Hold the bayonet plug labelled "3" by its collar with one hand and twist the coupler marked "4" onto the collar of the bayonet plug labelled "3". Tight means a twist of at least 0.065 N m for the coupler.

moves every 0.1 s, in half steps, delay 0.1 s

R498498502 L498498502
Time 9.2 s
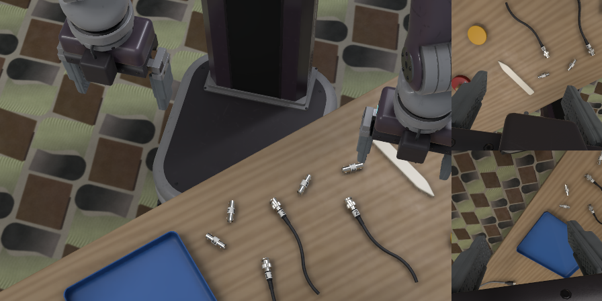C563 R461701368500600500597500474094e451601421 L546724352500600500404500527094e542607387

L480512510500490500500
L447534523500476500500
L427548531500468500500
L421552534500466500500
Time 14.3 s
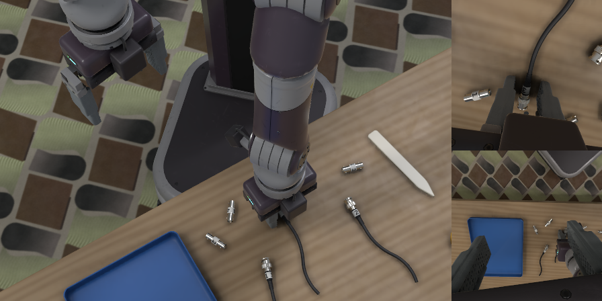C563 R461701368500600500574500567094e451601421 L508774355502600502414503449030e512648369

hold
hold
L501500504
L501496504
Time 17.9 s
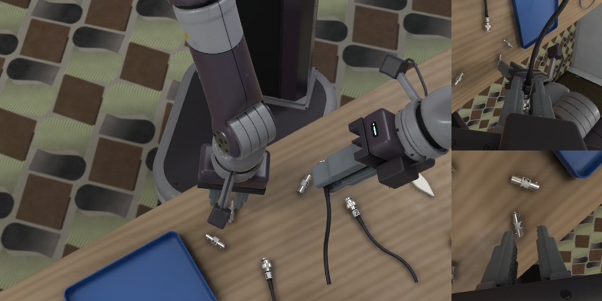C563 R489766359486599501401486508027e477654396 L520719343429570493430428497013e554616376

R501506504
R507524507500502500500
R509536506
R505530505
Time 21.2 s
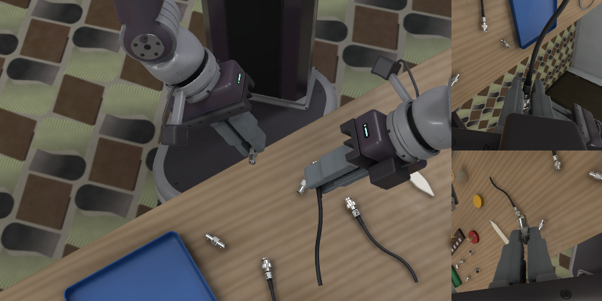C563 R502725361555581479417556499010e460616400 L515719343429570493430428497013e550616375

R524470499517484474500 L465498501
R524476497518480478500 L470498502
R519482494515482483500 L474498501
R513490493510486490500 L482498502
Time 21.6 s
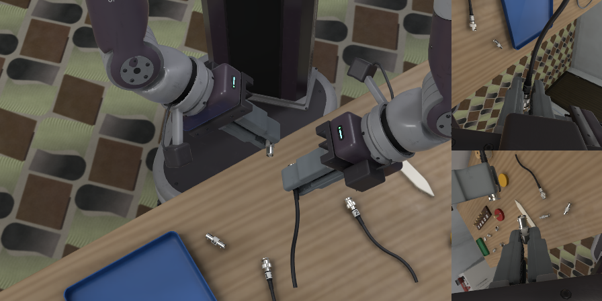C563 R507720361570572498428570498010e458620397 L509719342429570493430428497013e546616375

R508494490505492495500 L490498502
R502496489
R499498494
hold
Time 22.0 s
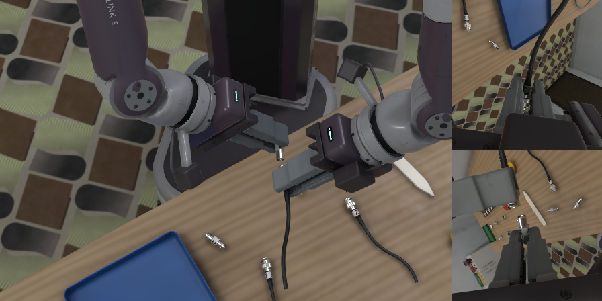C563 R508719358572569504431572497010e458623395 L507719342428570493431428497013e545616375

hold
R502494500
R505490497
R505492495
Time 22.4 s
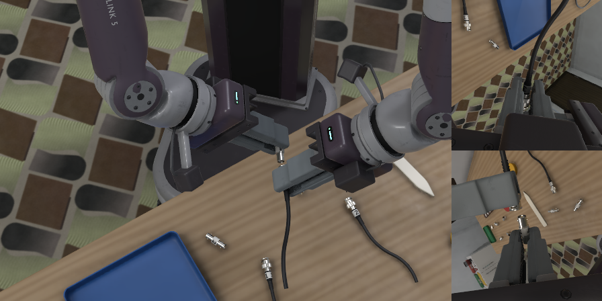C563 R509718358572569504431572497010e458622395 L507719342429570493430428497013e545616375

R501496494
R499498496
hold
hold
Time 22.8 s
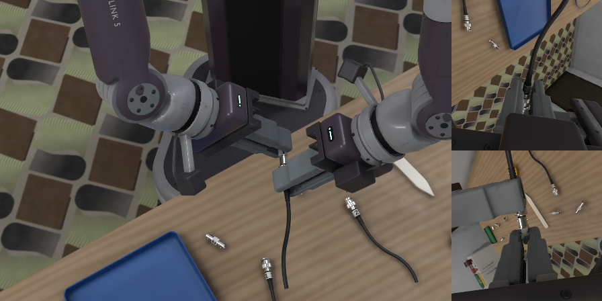C563 R510718356572569503431572497010e458623395 L507719342429570493431428497013e545616375

hold
R498498500
R498498498
R498500498
R498500498
R498498498
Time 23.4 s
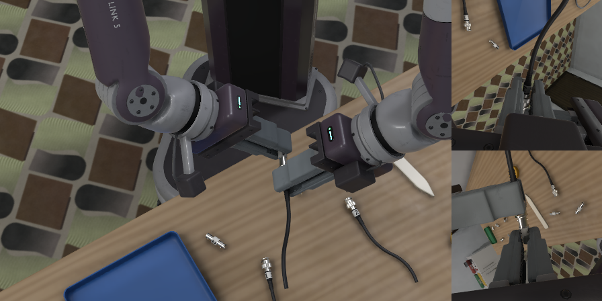C563 R509718356572569504431572497010e458623395 L507719342429570493431428497013e545616375

hold
R500498498
R500498498
R499498496
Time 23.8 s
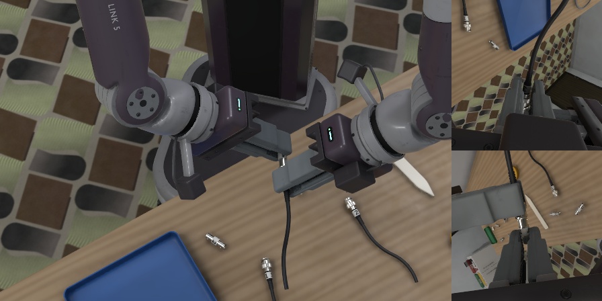C563 R509718355572569504431572497010e458624394 L507719342429570493431428497013e545616375

hold
R498498498
hold
hold
R499498496500502498500 L499496506500502502500
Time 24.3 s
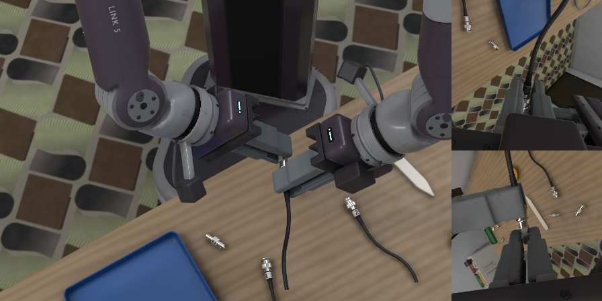C563 R509718355572569504431572497010e458624394 L507719342429570492430428497013e545616375

R498498492499502496500 L499496506501502506500
R497498495498502492500 L497496507502502510500
R497498495500502488500 L498498509500502512500
R499498496499502486500 L498496509499502515500
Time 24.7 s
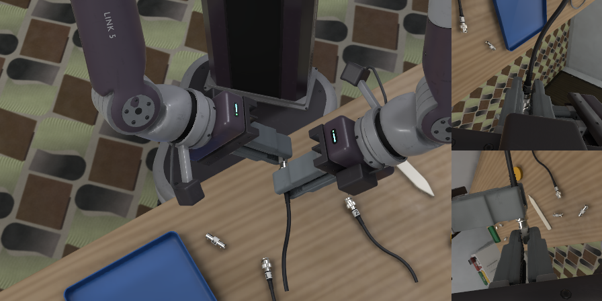C563 R510718354576565505435576497010e457626393 L507719341425565492435424497013e547618374

R499498496499502486500 L498496509501502516500
R499498496499502486500 L498496509501502516500
R497498496499502486500 L498496509501500516500
R498498498499502486500 L497496507499500515500
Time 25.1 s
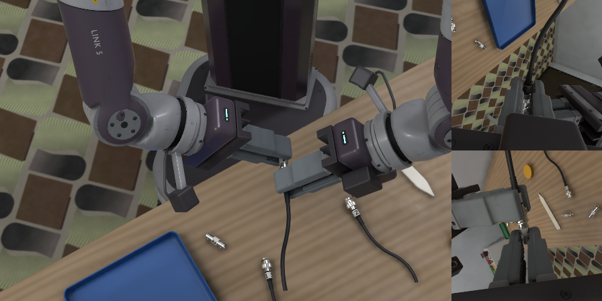C563 R510718354583555505445583497010e454630391 L507719342417555492445417497013e550622372

R498498500499504484500 L499496504499500516500
R498498500500502478500 L499496506501500524500
R498498500500502469500 L499496504500500531500
R498498500501502465500 L499496504499500535500
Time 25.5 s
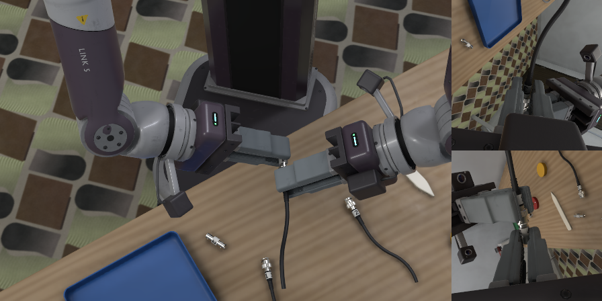C563 R510718353592539505461592498010e452636388 L507719342408539492461408498013e555629369

R498496500501502463500 L499494504497500535500
R498496502501502463500 L499494504497500535500
R498496502501502465500 L501494504497500535500
R498498502501502465500 L501494504497500537500
